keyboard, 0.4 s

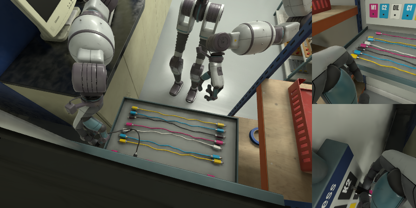R -243 546 136, 34 76 -56, -88 47 10, 0, tips 26 42 134, 29 70 137, 9 56 78. L 189 695 412, -41 89 -21, -45 1 89, 17, tips 24 -32 133, 25 -84 135, 9 -55 93. Base. Camera 1539, -7 88 46, 100 7 0

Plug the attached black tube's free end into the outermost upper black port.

R> r4 s3 e3 thumb 2 8 -5 index 2 -7 -6
